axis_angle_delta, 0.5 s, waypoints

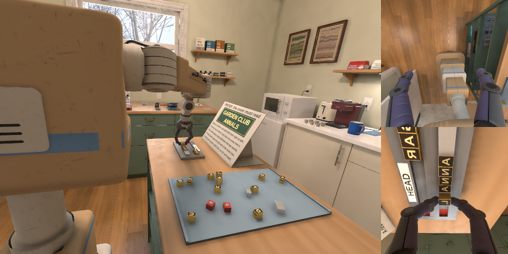R 496 -478 44, 18 1 -98, 0 100 2, 19, tips 0 -18 146, 0 18 146. L 400 89 281, 0 0 -100, 0 -100 0, 126, tips 0 75 146, 0 -74 147. Base. Camera -434 -235 416, 92 -28 -27, -28 -96 6

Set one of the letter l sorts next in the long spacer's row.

right position: -0.3 0.0 -0.2; rotation: -0.92 0.38 -0.03 0.7; gripper: 0.4; thumb: 0.0 1.1 -0.4; index: 0.0 -1.6 -0.6
left position: 0.0 0.0 0.0; rotation: -0.58 -0.82 0.01 0.1
base: 0.0 0.0 0.0
